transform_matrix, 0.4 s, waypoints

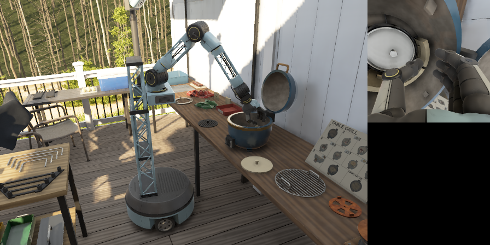R 702 -405 176, 51 9 -86, 85 14 51, 31, tips 0 -26 176, 30 23 178, 0 28 179, -30 23 178. Base. Camera -114 -1984 894, 17 91 -38, 98 -20 -5
matrix: -0.166 0.846 0.506 0.702 0.986 0.141 0.088 -0.405 0.004 0.514 -0.858 0.176; gripper: 0.031; thumb: 0.000 -0.026 0.176; index: 0.030 0.023 0.178; middle: 0.000 0.028 0.179; ring: -0.030 0.023 0.178
base: 0.000 0.000 0.000

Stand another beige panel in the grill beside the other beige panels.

matrix: -0.414 0.799 0.435 0.689 0.901 0.427 0.074 -0.364 -0.127 0.423 -0.897 0.253; gripper: 0.032; thumb: 0.000 -0.029 0.176; index: 0.030 0.027 0.178; middle: 0.000 0.026 0.178; ring: -0.030 0.026 0.178
